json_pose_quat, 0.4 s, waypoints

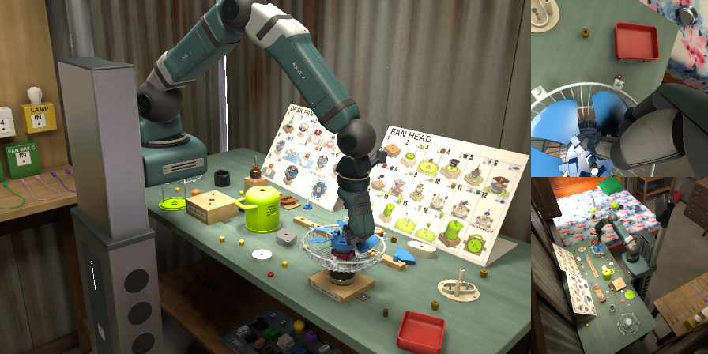R 251 -474 140, 18 58 -80, -24 -76 -60, 0, tips 43 35 123, 20 42 116, 5 40 64. Base. Camera -470 -1103 615, 58 74 -33, 79 -62 0
{"arm": {"position": [0.251, -0.474, 0.140], "rotation": [0.316, -0.937, 0.143, -0.047], "gripper": 0.000, "thumb": [0.043, 0.035, 0.123], "index": [0.020, 0.042, 0.116], "middle": [0.005, 0.040, 0.064]}, "base": [0.000, 0.000, 0.000]}

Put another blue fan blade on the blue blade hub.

{"arm": {"position": [0.251, -0.474, 0.138], "thumb": [0.040, 0.037, 0.123], "index": [0.020, 0.041, 0.115], "middle": [0.006, 0.040, 0.064]}}
